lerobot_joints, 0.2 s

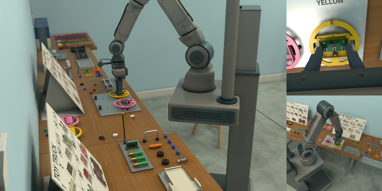R joints 8 28 11 126 -10 27 -20, 459 11 43, 0 1 -100, 50 -86 -1, 47. Torso joints 471. Base. Camera -95 1601 674, 24 -90 -37, -97 -25 -3
{"j1.pos": 7.8, "j2.pos": 27.6, "j3.pos": 10.7, "j4.pos": 126.1, "j5.pos": -9.9, "j6.pos": 27.0, "j7.pos": -19.6, "grip.pos": 43, "t1.pos": 470.6, "forward.pos": 0.0, "left.pos": 0.0, "turn_left.pos": 0.0}

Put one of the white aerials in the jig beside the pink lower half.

{"j1.pos": 8.5, "j2.pos": 25.6, "j3.pos": 11.1, "j4.pos": 125.4, "j5.pos": -8.8, "j6.pos": 29.6, "j7.pos": -19.4, "grip.pos": 43, "t1.pos": 470.6, "forward.pos": 0.0, "left.pos": 0.0, "turn_left.pos": 0.0}
